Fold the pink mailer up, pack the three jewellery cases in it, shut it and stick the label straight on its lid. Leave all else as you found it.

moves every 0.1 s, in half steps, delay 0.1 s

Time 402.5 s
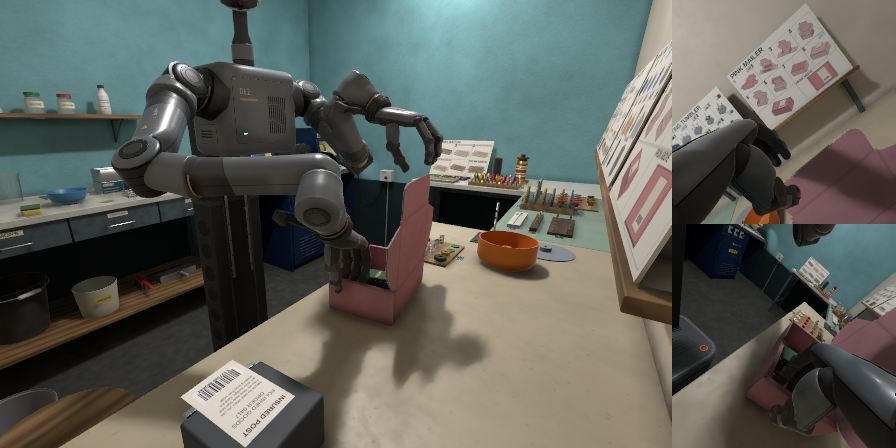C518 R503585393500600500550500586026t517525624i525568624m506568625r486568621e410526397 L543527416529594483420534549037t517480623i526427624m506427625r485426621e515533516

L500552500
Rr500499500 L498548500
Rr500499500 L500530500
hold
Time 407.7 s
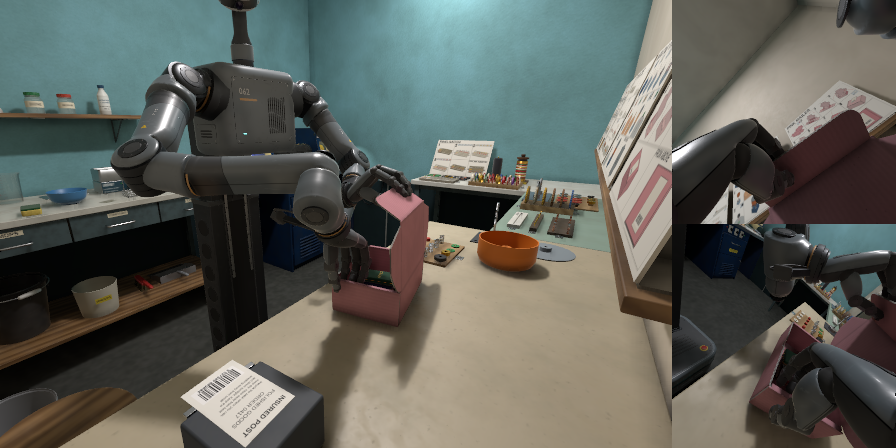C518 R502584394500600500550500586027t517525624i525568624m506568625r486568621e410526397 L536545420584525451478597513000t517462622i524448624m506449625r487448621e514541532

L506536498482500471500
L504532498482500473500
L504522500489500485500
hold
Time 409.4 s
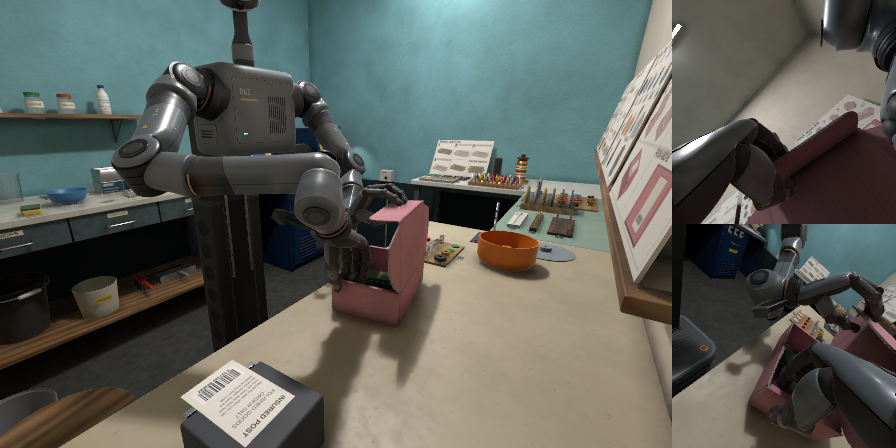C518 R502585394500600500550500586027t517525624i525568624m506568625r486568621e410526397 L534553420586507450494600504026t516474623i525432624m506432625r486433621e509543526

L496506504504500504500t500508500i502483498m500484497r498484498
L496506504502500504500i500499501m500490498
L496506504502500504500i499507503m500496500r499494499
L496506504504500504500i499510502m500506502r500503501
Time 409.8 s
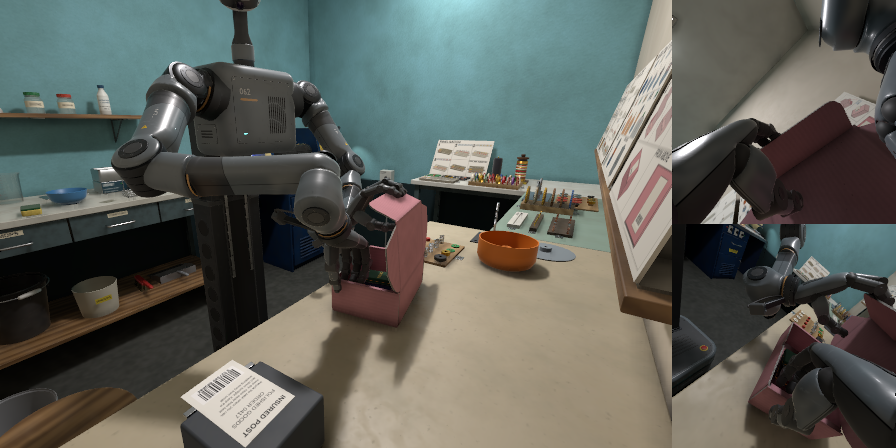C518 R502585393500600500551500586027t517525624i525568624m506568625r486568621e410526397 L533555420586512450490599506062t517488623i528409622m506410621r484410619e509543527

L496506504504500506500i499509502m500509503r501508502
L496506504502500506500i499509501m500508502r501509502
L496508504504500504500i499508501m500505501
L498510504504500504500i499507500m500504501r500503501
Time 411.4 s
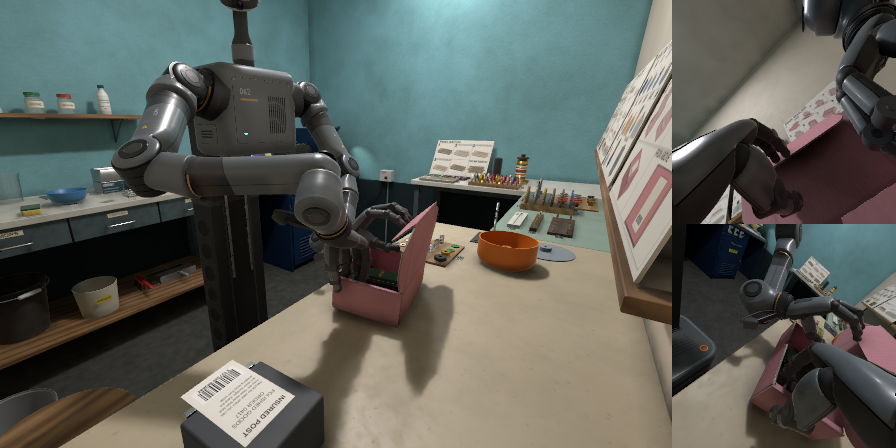C518 R503585393500600500550500586027t517525624i525568624m506568625r486568621e410526397 L534567420584521450482598510050t517487623i526423625m506420624r484419621e504545526

L466464522502500500500m500501500
L468460526504500502500i500499500
L467458546505498512500i500499500
L463458564509498521500m500499500
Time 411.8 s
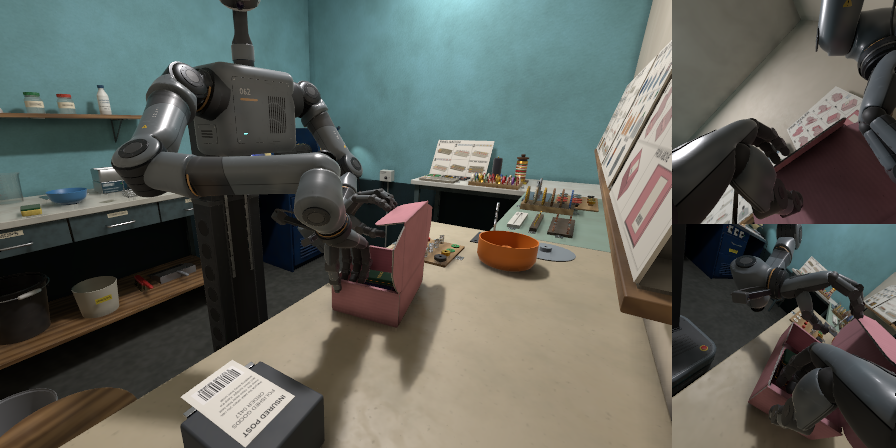C518 R503585393500600500550500586027t517525624i525568624m506568625r486568621e410526397 L526559425584522451481597512050t517487623i527420625m506421625r484419621e507546533

L461460573512500523500m500498500
L463462570513500521500m500497500e503500566
L479476543507500513500m500498500
hold
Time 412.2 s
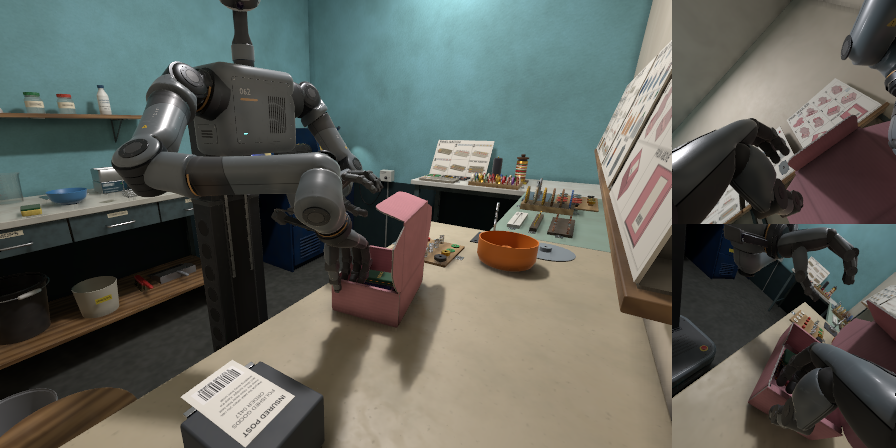C518 R502584394500600500550500586027t517525624i525568624m506568625r486568621e410526397 L518551440579541454465591520052t517487623i527419625m506420625r484419621e508547549

L500502498
hold
hold
hold
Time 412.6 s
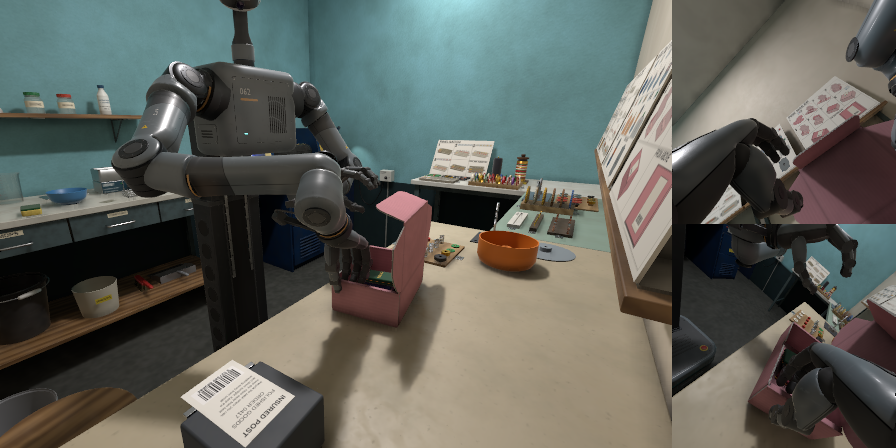C518 R503585393500600500550500586027t517525624i525568624m506568625r486568621e410526397 L517550442578542454463591521052t517487623i527419625m506419624r484419621e508547550

L500498502
hold
L500500500
hold
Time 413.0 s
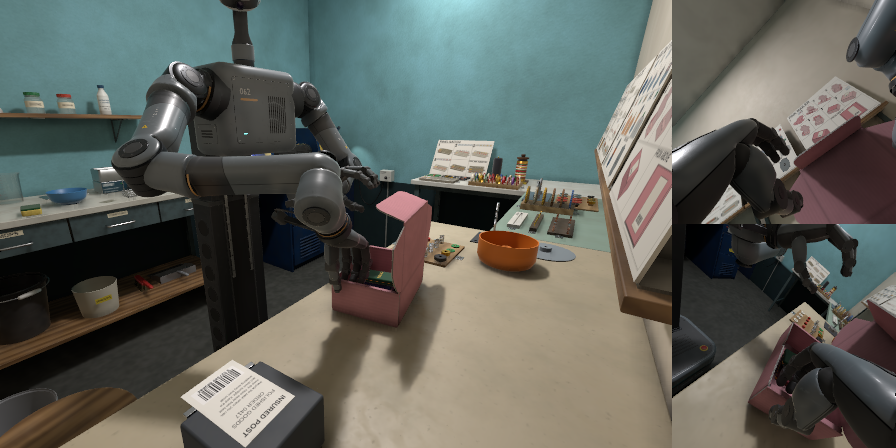C518 R502585394500600500550500586027t517525624i525568624m506568625r486568621e410526397 L517550442578542454464591521052t517487623i527419625m506419624r484419621e508546550

hold
R500478500t500495500i500505501m500505500r500505500 L517492511503504518500t500495500i500505500m500505500r500505500
R500454500500502500500 L535482519505508536500
R502442494502510502500i500504500 L540478523505510542500t500495500i500505500m500505500r500505500
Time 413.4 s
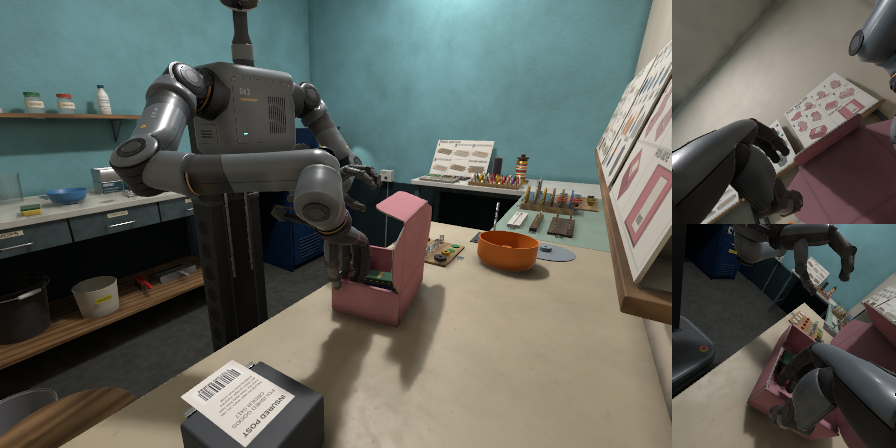C518 R502581393500600500551500586031t517523624i526570625m506570625r485570621e410525396 L519549443573550453455586523048t517485624i526421625m506421625r485421621e509546552

R505442488506520506500 L540478525505512542500t500496500i500504500m500504500r500504500
R505454480509532509500 L540478523503512542500i500502500m500501500r500503500e522470550
R506466474511542511500 L543480521503510542500t501488498i499507499m500503499e523466544
R506474472511544511500 L543482519505510542500t500499500i500501500m500501500
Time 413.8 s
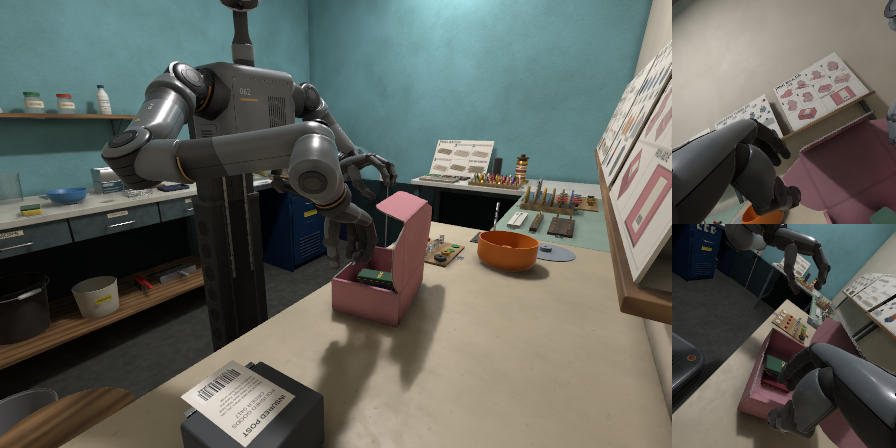C518 R503570390496600506566499575036t517520624i526573625m506573625r485573621e408522394 L528545448548572450432567531039t517481624i526426625m506425624r485426621e513541564

R506474472511544511500e489486491 L543484519503510542500t501491498i500505499m500504499
R506474472511544511500 L547486517501510542500t500504501i500498501m500500501
R506474472511544509500 L549490516501510542500
R506476472511544509500 L553496510499510542500
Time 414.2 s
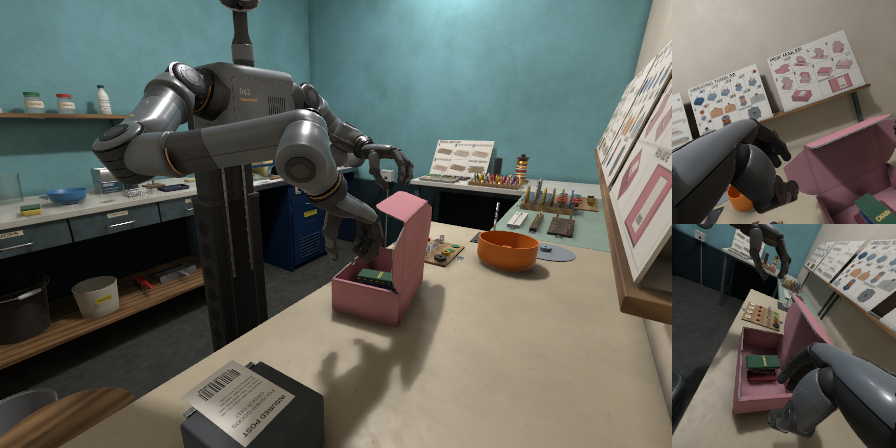C518 R505564384491598517588500548036t517520624i526573625m506573625r485573621e406519392 L537542452518584449417541539031t517475623i526429624m506428624r485426621e517533573

R506476472513544511500 L560502504495510542500i500499500e522454526
R508476471515544509500 L567510495489508541500e519460517
R512476471516544507500 L573520489485506541500
R514476469518542505500 L579528484483506541500
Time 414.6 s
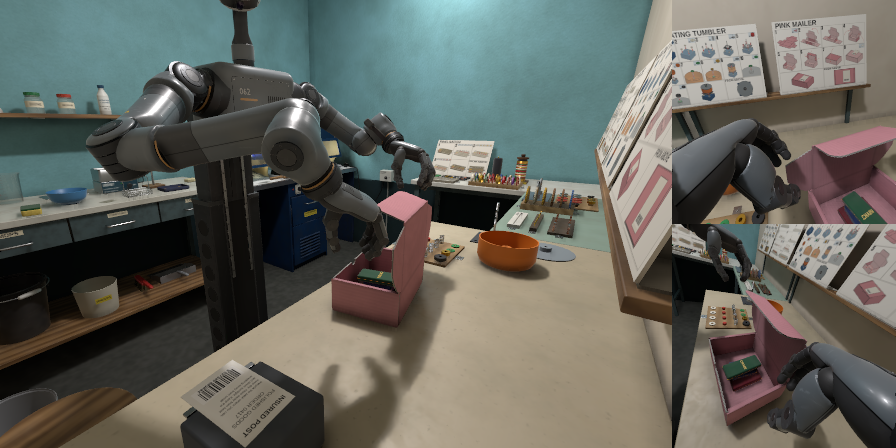C518 R506559379492595530599503516036t517520624i526573625m506573625r485573621e405517392 L549543451487582444411515544036t517479624i526427625m506427625r485426621e522524578

R518476469522540502500 L576528481481504537500
R522478470524538498500 L547516489488500521500
R524480470527538494500 L516508497
R524480470529536490500 L500502500500500500500
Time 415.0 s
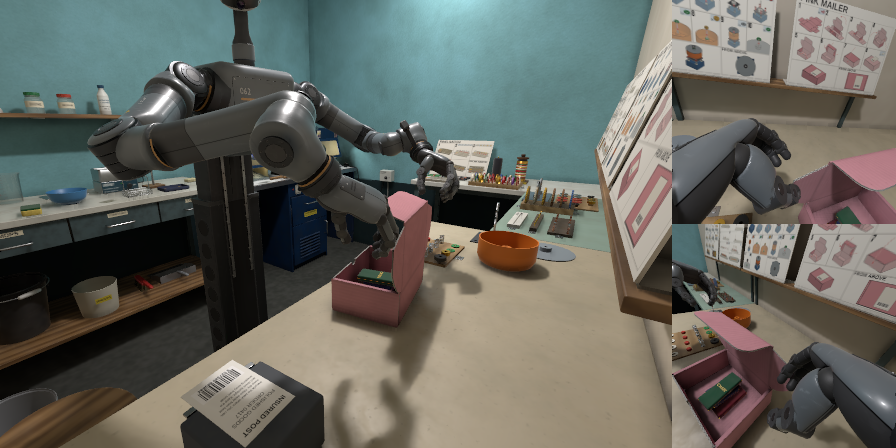C518 R511553372504588547599503486036t517520624i526573625m506573625r485573621e405517391 L562547448468571437411500545036t517479624i526427625m506427625r485426621e525520576

R526482470529534486500 L496500500500500500500
R530486470529534486500
R530488472527532488500
R517492483517518491500
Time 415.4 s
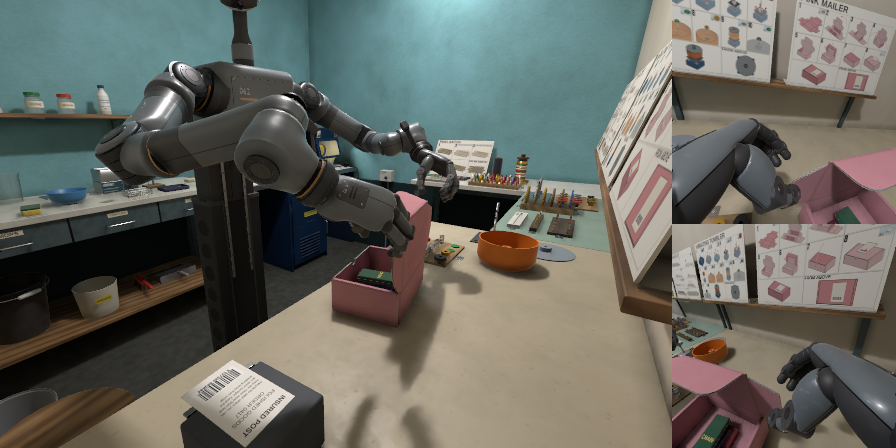C518 R518549366526574561592500460036t517520624i526573625m506573625r485573621e407520393 L561547448468571437411500545036t517479624i526427625m506427625r485426621e525520576

R504496494506506496500
L500500502
hold
hold
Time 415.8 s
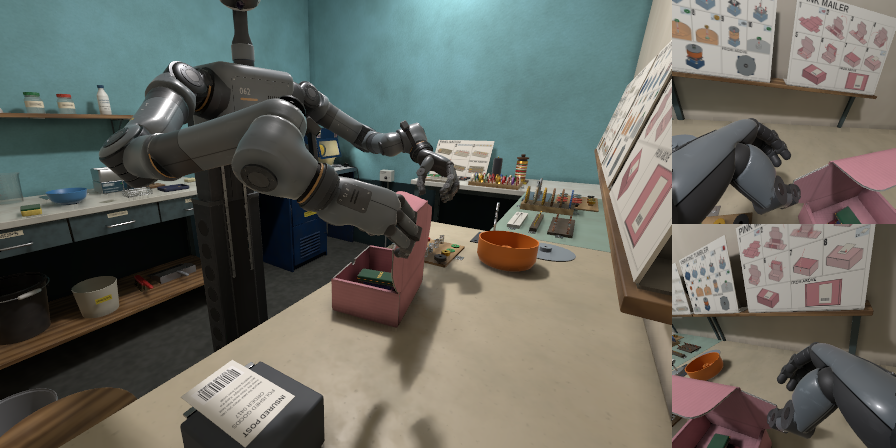C518 R520548365532570564589500455036t517520624i526573625m506573625r485573621e408521393 L561548448468571437411500545036t517479624i526427625m506427625r485426621e525520576

L500500500
hold
L500500498
hold
L500500500
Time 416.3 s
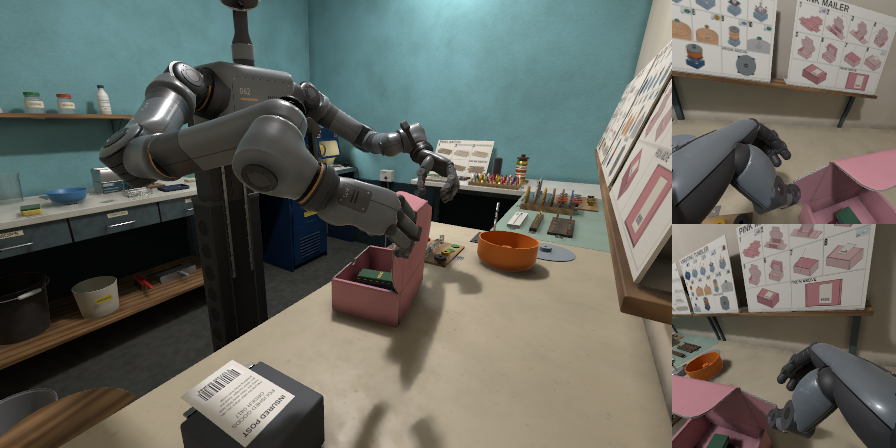C518 R520548365532570564589500455036t517520624i526573625m506573625r485573621e408521393 L561548448468571437411500545036t517479624i526427625m506427625r485426621e525520575

hold
hold
R507516515 L491516485
R514532529 L484532471
R516538533 L482538465
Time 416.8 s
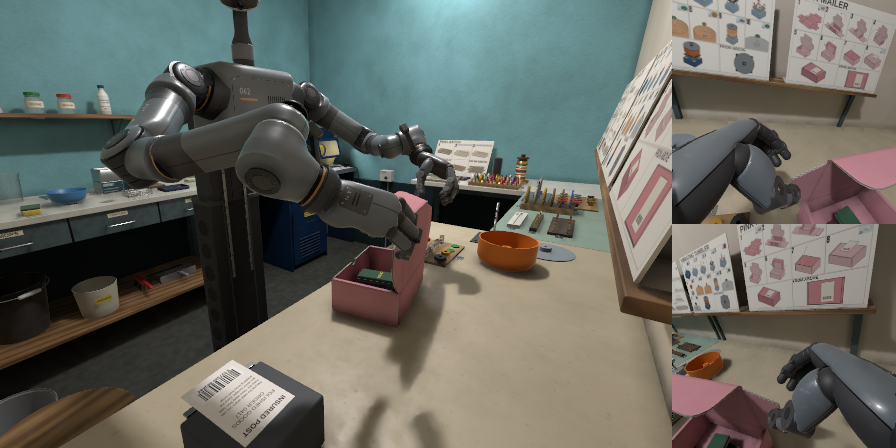C518 R521551367531571564589500455036t517520624i526573625m506573625r485573621e408521394 L560550446468571437411500545036t517479624i526427625m506427625r485426621e525522574

R516536531 L482536465
R516538533 L482536467
R514534531 L484534471
R509520519 L489520481
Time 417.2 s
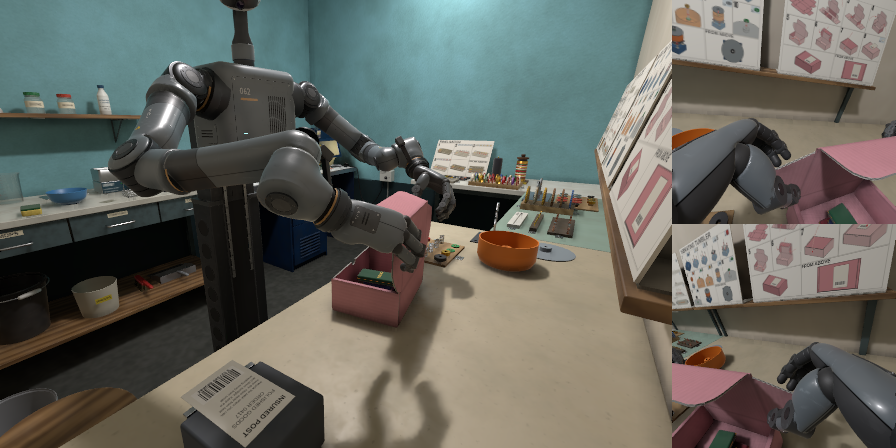C518 R524559374531571564590500455036t517520624i526573625m506573625r485573621e409526397 L556558438468571437411500545036t517479624i526427625m506427625r485426621e523529567

R504506506
hold
hold
hold
hold
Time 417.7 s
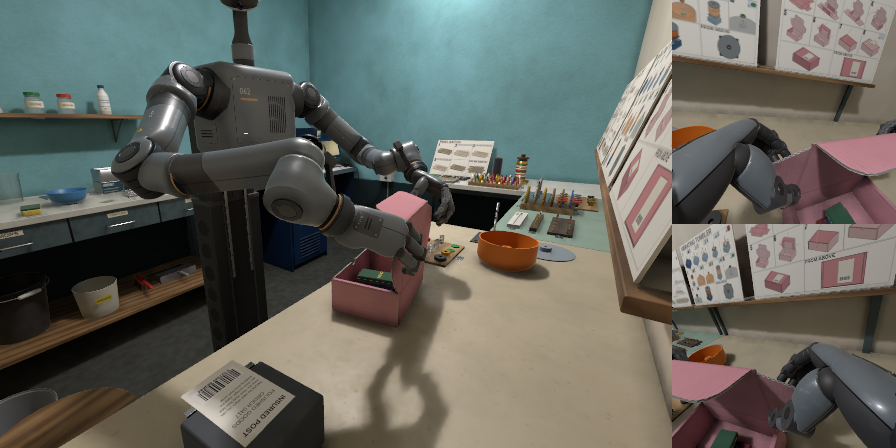C518 R525561375532570564590500455036t517520624i526573625m506573625r485573621e409527398 L556560437468571437411500545036t517479624i526427625m506427625r485426621e522531565

Rt500507500i500495500m500494500r500494500 Lt500495500i499506500m500506500r500505500
hold
Rt500507500i500495500m500494500 Lt500495500m500506500r500506500
Rt500505500i500495500m500494500r501494500 Lt500496500i499506500m500506500r500506500
Rt500504500i500495500m500494500r501494500 Lt500496500i499506500m500506500r500506500
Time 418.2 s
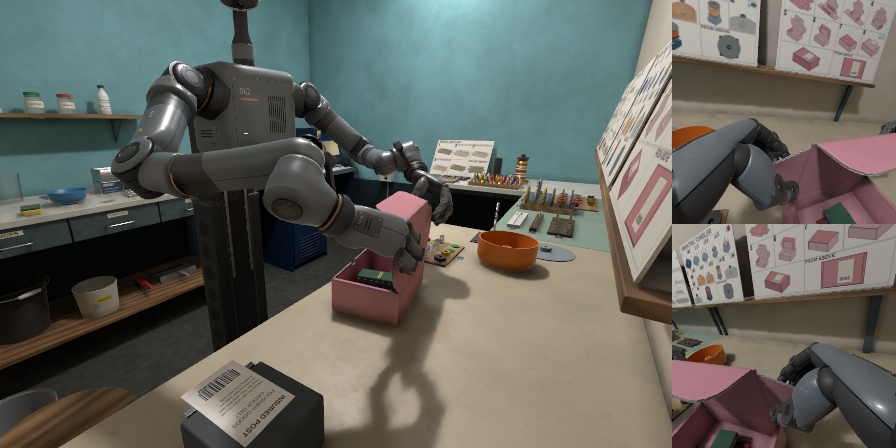C518 R525561375532571564590500455024t517527624i525568625m506567625r486567621e409527398 L556560437468571437411500545025t517474624i525433625m506433625r486432621e522531565

Rt500505500i500495500m500494500r501494500 Lt500496500i499506500m500506500r501506500
Rt500505500i500495500m500494500r501494500 Lt500496500i499506500m500506500r501506500
Rt500505500i500495500m500494500r501494500 Lt500495500i499506500m500506500r501506500
Rt500505500i500495500m500494500r501494500 Lt500495500i499507500m500506500r501506500
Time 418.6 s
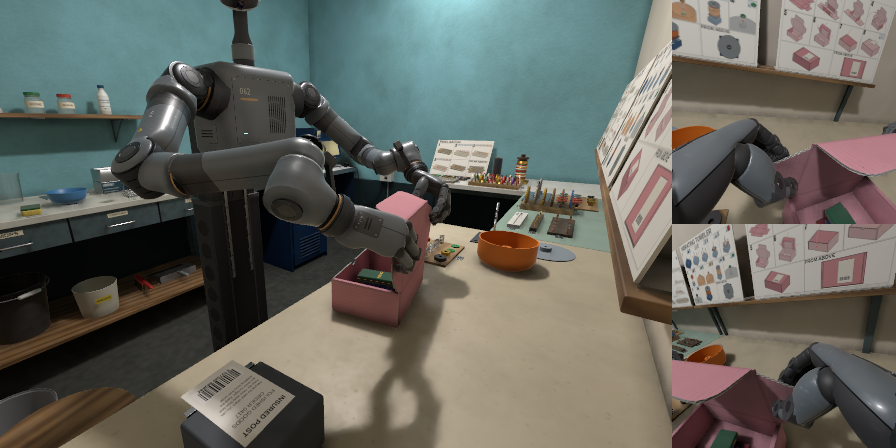C518 R525561375531571564590500455011t517533624i525562625m506560625r486560621e409527398 L556560437468571437411500545013t517470624i525440625m506440625r486439621e522531565

Rt500505500i499495500m500494500r501494499 Lt500495500i499507499m500506499r501506500
Rt500505500i499495500m500494499r500495499 Lt500495500i499506499m500506499r501506500
Ri499494500 Lt500495500
Rt500503499i500498500m500498499r500499500 Lt500498500i500501500m500501500r500503499
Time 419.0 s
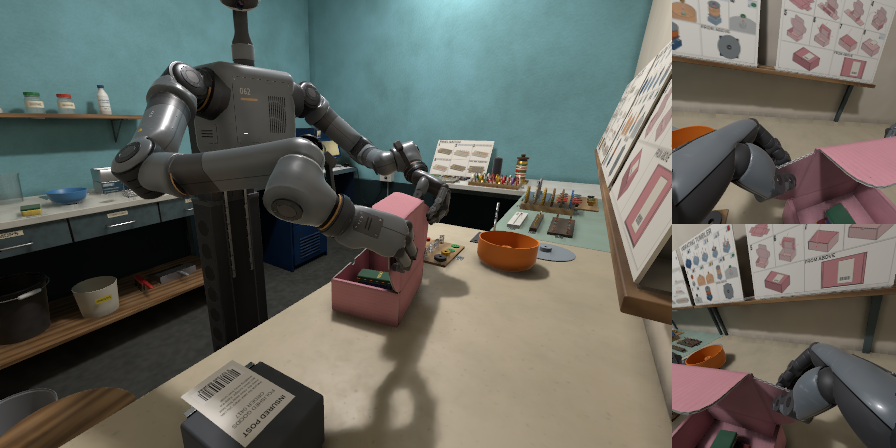C518 R525561375531571564590500455002t517536624i524556625m506554625r487554621e409527398 L556560437468571437411500545001t517464624i524447625m506447625r487446622e522531565

Rt501510496i500496498m500497498r500499500 Lt500492497i500504498m500502499r500506499
Rt502517493i500494496m500495497r500498499 Lt501485494i499508496m500504497r500505499
Rt502521492i499491496m500493497r500496498 Lt502480492i499511495m500506497r500503499
Rt502519493i499491496m500493497 Lm500505497r500503498
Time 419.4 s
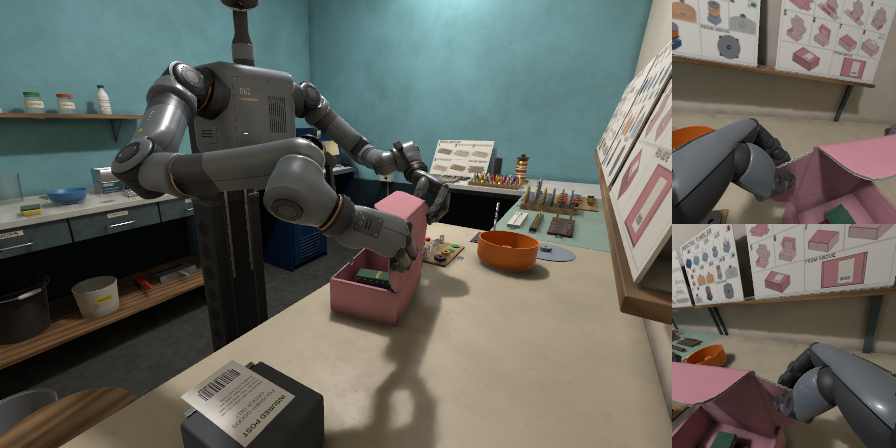C518 R525561375531571564590500456000t517539623i524554624m506554625r487553621e409527398 L556560437468571437411500545000t517463623i524448624m506448624r487450622e522531565

Rr500497499 Li499512496
hold
Li499512495r500502499
hold
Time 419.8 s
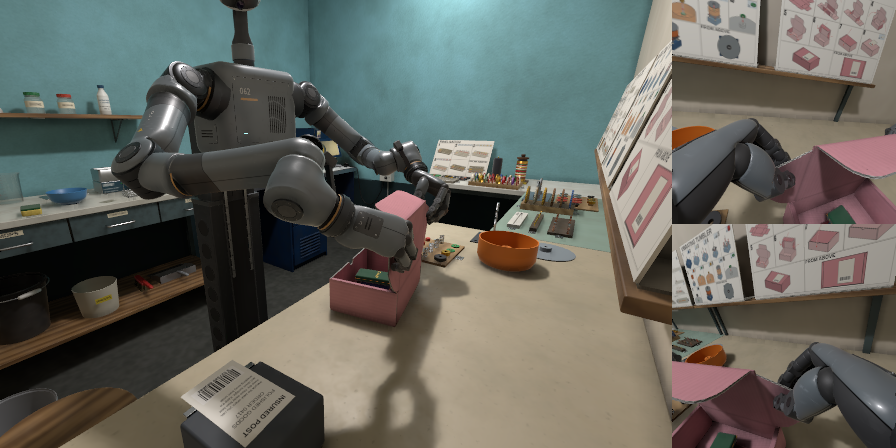C518 R525561375531571564590500456000t517539623i524554624m506553625r487553621e409527398 L556560437468571437411500545000t517462623i524448625m506448624r487450621e522531565

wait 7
R498498498
hold
hold
hold
R492502503500516500500 L494502504500484500500
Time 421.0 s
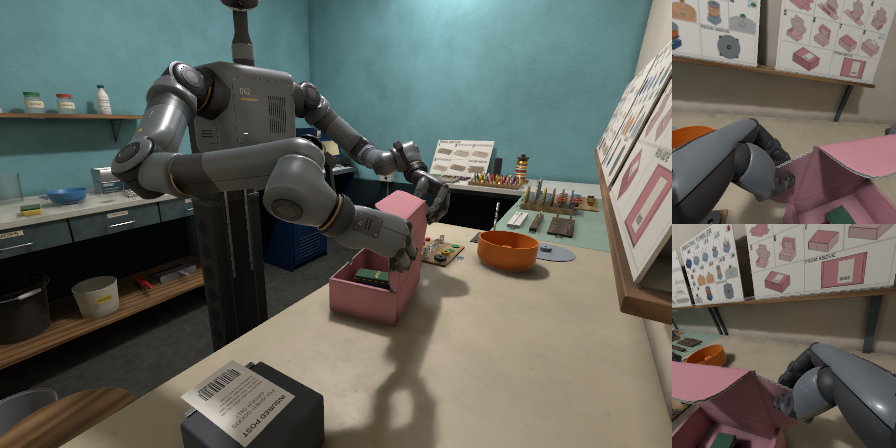C518 R525561375531571564590500456000t517539623i524554624m506553625r487553621e409527398 L556560436468571437411500545000t517462623i524448625m506448624r487449621e522531565

R485504507500532500500 L488504505500468500500e458548493
R479504511500538500500 L481506507500462500500
R483506511500538500500 L482508505500462500500
R487506511502538500500 L484508503500462500500
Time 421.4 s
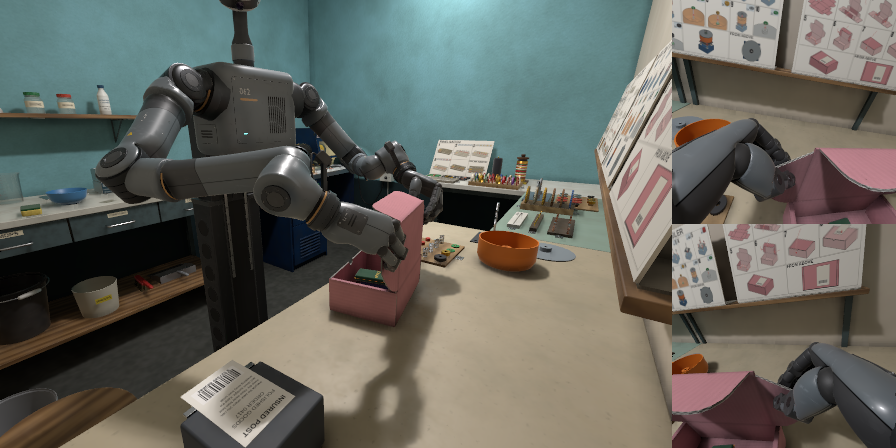C518 R523561377545571554577499437000t517539623i524553624m506553625r487554621e400530399 L553560437483571431403501524000t517463623i524449624m506448624r487448621e515539563

R489506513502536500500 L486506501500462502500
R491506515502536500500i499493497m500492496r500495498 L484506499500462502500
R491506517502538500500 L480506497500462502500e463528461
R493506520502538500500 L478508494500462502500e467522458
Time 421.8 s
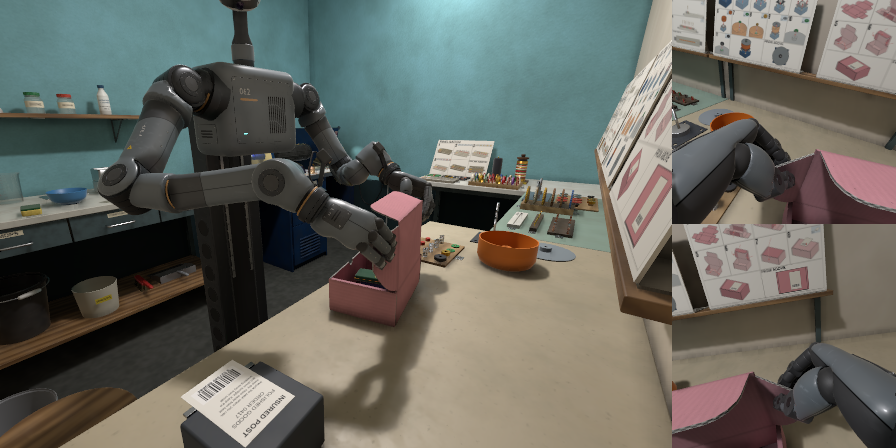C518 R521561379558571540557499418000t517539623i524553624m506553625r487554621e394538407 L551560438503570429400501496000t517463623i524449624m506447624r487447622e504548557

R495506520502538500500 L478506492500462500500
R496506522502538500500 L479506488502462500500
R496506526502538500500e519540564 L477506484500462502500
R500506532502536500500 L472508478500464502500
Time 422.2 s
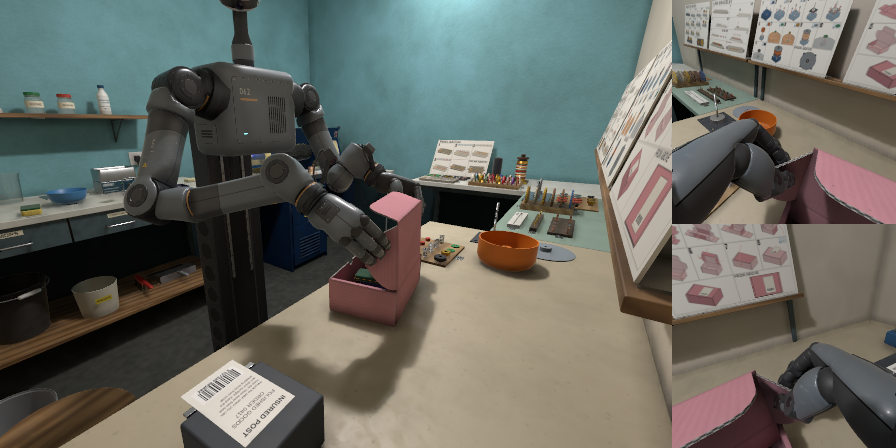C518 R519561382567571522531499405000t517540623i524554624m506553625r487553621e395548421 L547560437523571433405501468000t517462623i524448624m506448624r487448622e497553547

R501506538502532500500 L466508471500470502500e490498439
R503508540502522498500t502517493i499489496 L466510469498480498500e509490459
R501512540500510494500i499490496 L468514476496492494500t503483494m500504499e504494478
R491520535497500490500 L465522485495500492500e492502501
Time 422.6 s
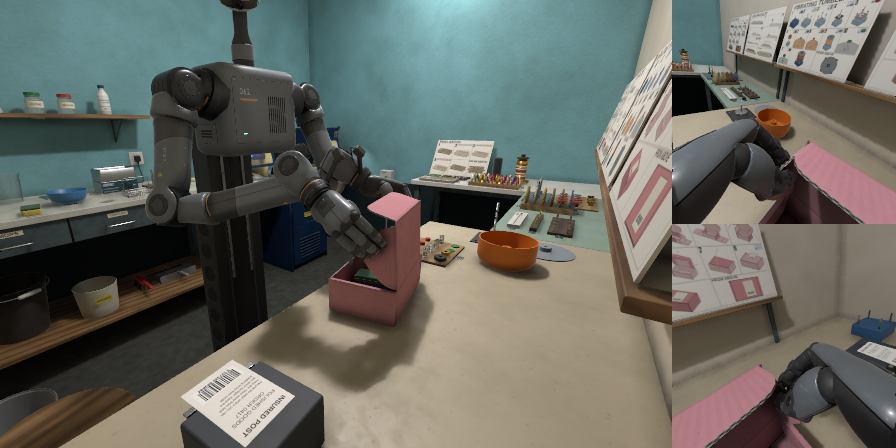C518 R518562388571570506510498401000t518540623i524558625m506554625r487549620e399555433 L542561434539569439414502448000t519461623i524444626m506448624r487451620e494553536

R482528533495496486500t501517493i499486495m500492496 L462528493495504490500t500483493m500505498r500501500e489506515
R480536529497496486500 L462536497495506490500e490508521
R484540527497494486500 L466540498493508489500e488508523
R486542523495492486500 L472544496493510487500e482508525
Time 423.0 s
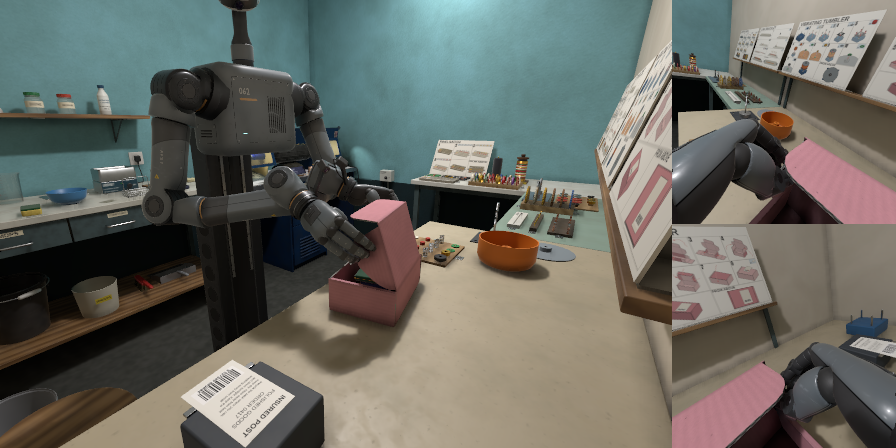C518 R512566392578562501508491401000t519541623i525561625m506556626r487549619e391556442 L535565436547561436416509447000t519460623i525441626m506446625r487452620e493554539

R490546521493488483500 L474548494493512485500e488506525
R493548516491484481500 L478550494493516481500
R495548514489482483500 L484548497495520482500
R501536512495486490500 L490536493499516492500
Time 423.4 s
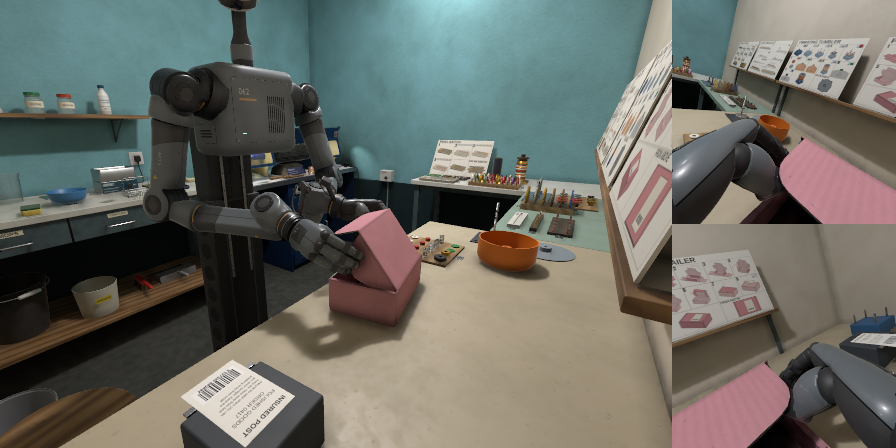C518 R508572394586550501512481403001t519541623i525561626m506556626r487549619e385557454 L530572439552549430415519450002t519461623i525440627m506446626r487452620e491555546

hold
R512514507502494502500
hold
L501514488502510504500
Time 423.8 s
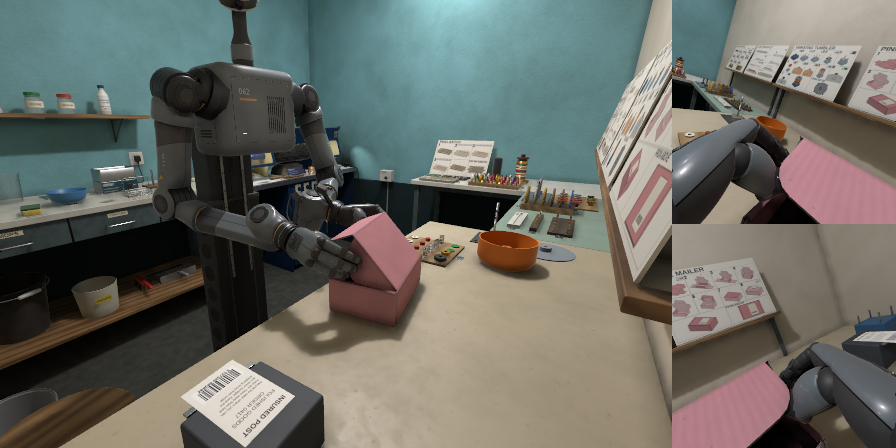C518 R507574394588547502514478403002t519541623i525562626m506556626r487549619e386557461 L530574439552547429415522452002t519461623i525440627m506446625r487452620e491555548

hold
hold
L501510490t499487495i499515495m500505497
L500506494t500495499i500505499m500502500
Lt500501500i500499500m500499500r500499500
